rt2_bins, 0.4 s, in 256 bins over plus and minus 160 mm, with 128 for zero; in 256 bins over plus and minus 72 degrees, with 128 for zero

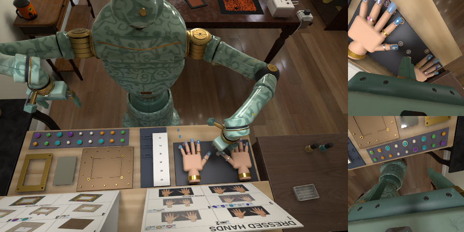R 370 -295 1024, -6 1 -100, 1 -100 -1, 110. L 513 324 889, 0 0 -100, -56 83 0, 0. Base. Camera 778 71 1682, -47 7 -88, 5 100 5

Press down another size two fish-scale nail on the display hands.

0 128 128 128 128 128 128 0 100 74 131 128 128 92 255 128 128 128
